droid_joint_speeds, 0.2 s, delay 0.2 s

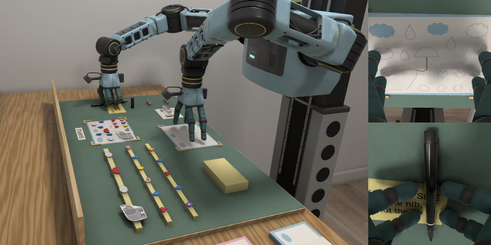R joints 91 59 -109 84 -87 72 -72, 513 -359 5, 0 0 -100, 12 -99 0, 22, tips 19 -19 109, 19 19 109, -19 19 109, -19 -19 109. L joints 111 7 -118 111 -78 60 6, 336 -25 38, 0 0 -100, 1 -100 0, 112, tips 19 66 131, 19 -66 131, -19 -66 131, -19 66 131. Torso joints 632. Base. Camera 737 875 451, -36 -85 -37, -93 37 5

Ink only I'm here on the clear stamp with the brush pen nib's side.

[0.00, 0.00, 0.00, 0.01, 0.00, 0.00, 0.00, 0.90, 0.000, 0.015, -0.002, 0.000, -0.017, -0.003, 0.000, -0.020, -0.003, 0.000, 0.015, -0.002, 0.00, 0.00, 0.00, 0.00, 0.00, 0.00, 0.00, 0.00, 0.000, 0.000, 0.000, 0.000, 0.000, 0.000, 0.000, 0.000, 0.000, 0.000, 0.000, 0.000, 0.000, 0.000, 0.000, 0.00]
